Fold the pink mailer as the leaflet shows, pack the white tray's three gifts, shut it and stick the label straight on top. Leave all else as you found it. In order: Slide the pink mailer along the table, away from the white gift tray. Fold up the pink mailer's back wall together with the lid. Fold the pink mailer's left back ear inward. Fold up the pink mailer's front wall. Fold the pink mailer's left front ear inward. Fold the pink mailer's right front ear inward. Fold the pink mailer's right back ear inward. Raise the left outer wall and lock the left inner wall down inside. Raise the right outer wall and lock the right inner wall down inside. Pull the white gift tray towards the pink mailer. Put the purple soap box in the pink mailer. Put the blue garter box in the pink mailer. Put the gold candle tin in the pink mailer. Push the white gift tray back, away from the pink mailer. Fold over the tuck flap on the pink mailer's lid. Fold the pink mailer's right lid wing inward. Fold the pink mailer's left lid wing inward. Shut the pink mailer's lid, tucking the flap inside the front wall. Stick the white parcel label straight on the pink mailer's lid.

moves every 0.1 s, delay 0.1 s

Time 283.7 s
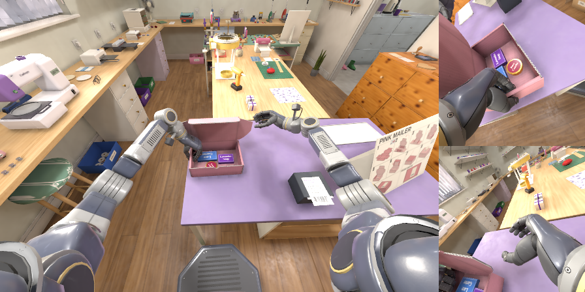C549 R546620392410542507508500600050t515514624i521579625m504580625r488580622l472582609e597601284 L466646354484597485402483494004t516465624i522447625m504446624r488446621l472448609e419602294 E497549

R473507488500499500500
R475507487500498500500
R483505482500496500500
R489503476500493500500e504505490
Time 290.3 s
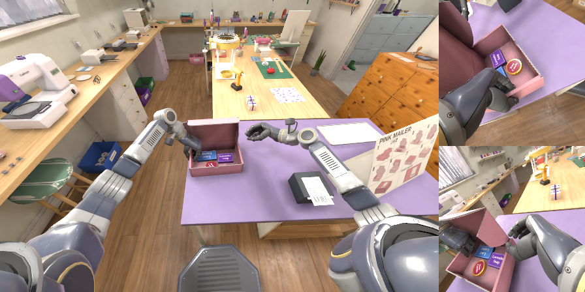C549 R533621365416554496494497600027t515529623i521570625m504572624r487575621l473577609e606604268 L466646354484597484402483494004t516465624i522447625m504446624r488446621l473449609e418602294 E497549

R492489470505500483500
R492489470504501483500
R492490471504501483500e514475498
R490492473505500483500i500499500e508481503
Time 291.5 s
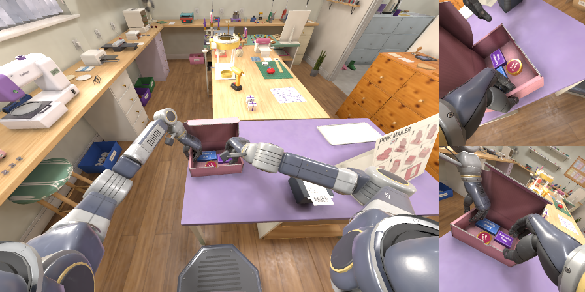C549 R507621338478596515484482597038t515520624i521573626m504573625r487573621l473575609e600590291 L466646354484597484402483494004t516465624i522447625m504446624r488446621l473449609e419602294 E497549

R470520493504498489500t500505500i500497500r500499500e459502527
R483524496502499494500t500500501i500499500m500499500r500498500l500498500
R494527498t500505499i500497499m500498499
R499529498t499500500i500499500m500499500r500498500l500498500
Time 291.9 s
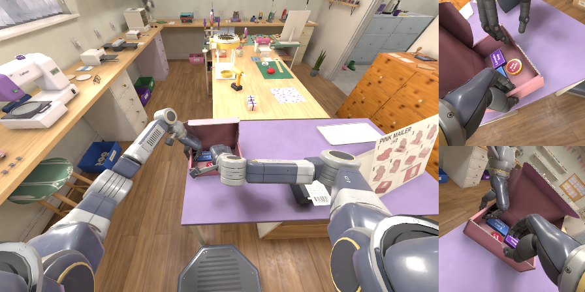C549 R495630336495598520479479595031t515525624i521570625m504571625r487572621l473574609e582591304 L466646354484597485402483494004t516465624i522447625m504446624r488446621l473449609e419602294 E497549

R501530499500500500500m500499500e501510493
R501528499t500498501e500507495
R500517499t500499500
hold
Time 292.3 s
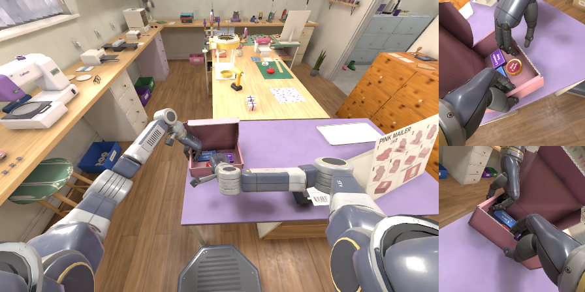C549 R494643336496598520478479595030t515525624i521569625m504570625r487570621l473572609e582596301 L466646354484597485402483494004t516465624i522447625m504446624r488446621l473449609e419602294 E497549

hold
Rt500504500i500496500m500497500r500496500l500496500
Ri500495500m500496500l500495500 Lm501512494l500502499
Rt500504500i500495500m500496500r500495500l500495500
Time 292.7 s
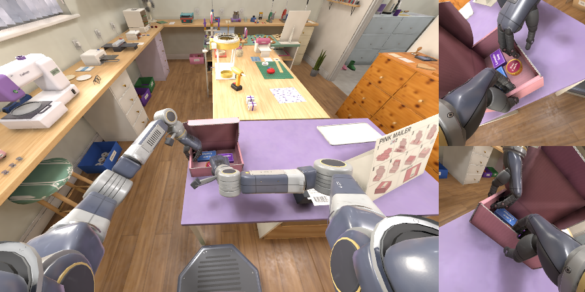C549 R494645335495598520478479595024t515527624i521566625m504567625r487567621l473569609e582597301 L466646354484597485402483494004t516465624i522447625m505446624r488446621l473449609e419602294 E497549

Rt500504500i500495500m500496500r500495500l500495500
Rt500504500i500495500m500496500r500495500l500495500 Lm498510495
Rt500504500i500495500m500496500r500495500l500495500
Rt500504500i500495500m500496500r500495500l500495500
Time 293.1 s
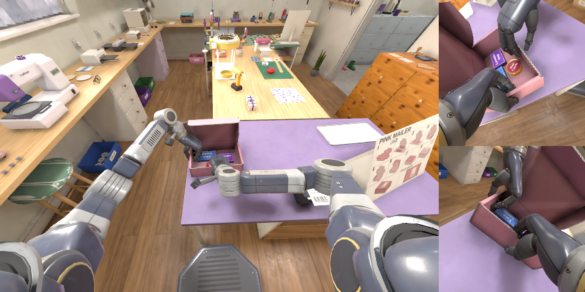C549 R494645335495598520478479595016t515531624i521560625m504563625r487562621l473563609e582597301 L466646354484597485402483493004t516465624i522447625m505446624r488446621l473449609e419602294 E497549

Rt500504500m500496500r500495500l500495500 Lm501512493l501503499
Rt500504500i500500499m500496500r500495500l500495500
Rt500504500i500500499m500496500r500495500l500495500
Rt500504500m500496500r500495500l500495500 Lm499511494
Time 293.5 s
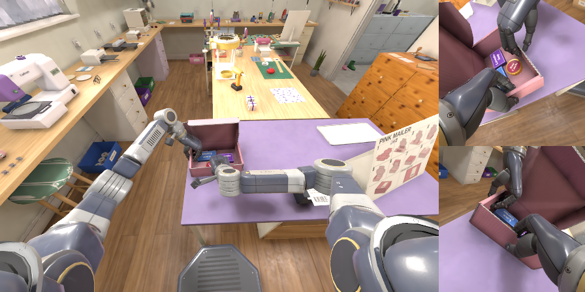C549 R494645336495598520478479595008t515536624i521559625m504558625r487556622l473557609e582597301 L466646354484597484402483493004t516465624i522447625m506446624r488446621l473449609e419602294 E497549

Rt500504500m500495500r501500500
Rt500504500i500501500m500501500r500501500l500499500
Rm500499500r500499499 Lm502512493
Rt501509496i500495498m500497498r500498499
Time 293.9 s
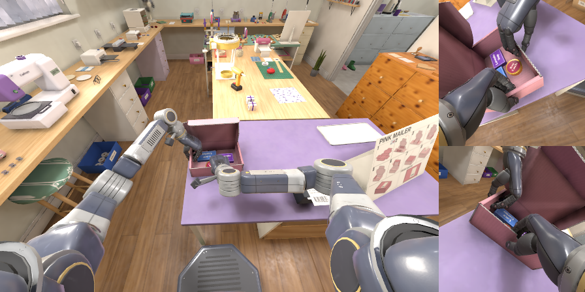C549 R494645336495598520478479595003t515541624i521560625m504556626r487555622l472554610e582597301 L466646354484597484402483494004t515465624i522447625m503446624r488446621l472449609e419602294 E497549

Rt503524488i499486495m500492496r501496498
Rt505536478i499479491m501488494r501494498l501498499 Lm499510495
Rt505536478i499480491m501488494r501494498
Ri499480491m501488494
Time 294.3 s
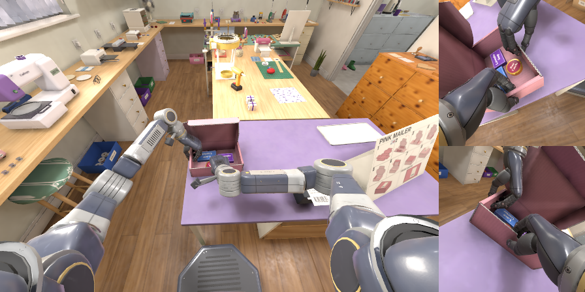C549 R494645335496598520478479595000t516545623i521557624m504555625r488554621l472554609e582597301 L466646354484597485402483494004t516465624i522447625m506446624r488446621l473449609e419602294 E497549

Rr501494497l500497499
R500500499
R500502500t505534478
R501505500
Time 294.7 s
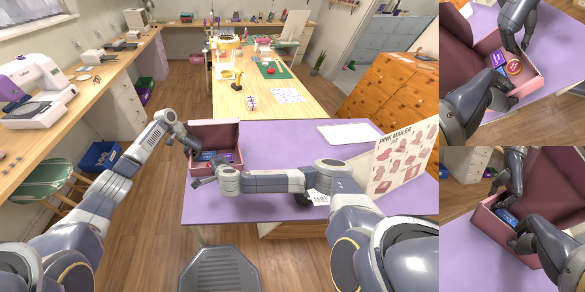C549 R494645335495598520478479595000t516545623i519557624m504555625r488553621l472553609e582597301 L466646354484597485402483494004t516465624i522447625m505446624r488446621l473449609e419602294 E497549

Rl502499500
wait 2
L500503499t501477491i498511495m500506497r500502499l501501500
L500502499t499500500i500501500m500501500r500501500l499500500
Rt504533479l500498499 Lt500501500i500499500m500499500r500498500l500499500
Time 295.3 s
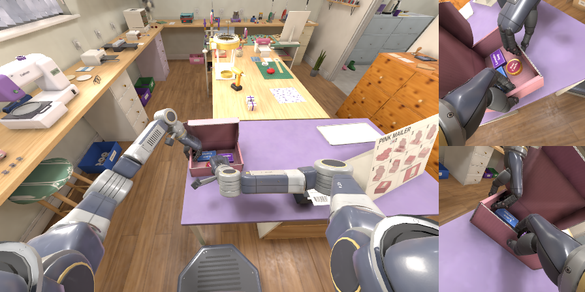C549 R494645336495598521478479595000t516545622i519557624m504555625r488553621l473554610e582597301 L466646354484597485402483494004t516465624i522447625m506446624r488446621l473449609e419602295 E497549

L500501498r500499500
Lt500500499i500498500m500498500r500498500l500498500
L500499498500499500500i500499500
Lt500508499i500488499m500489500r500490500l499487500
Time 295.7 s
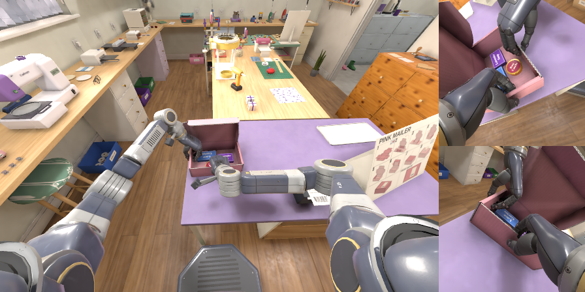C549 R494645336495598521477479595000t516545622i519557624m504555625r488553621l472554609e582597300 L466646354484597485402482493009t515468624i522445625m506445625r488445621l473448609e419602294 E497549

L500496498501500499500t500504500i500491499m499493500r500493501l500489500
L498485495504500497500t500510500i499486500m499487500r500486501l500486500e490501494
L496474492506499494500t500503501i499495501m499495501r500494501l500491500e484503489
L495467490508499492500t500509501i499490501m499488501r500488500l500487500
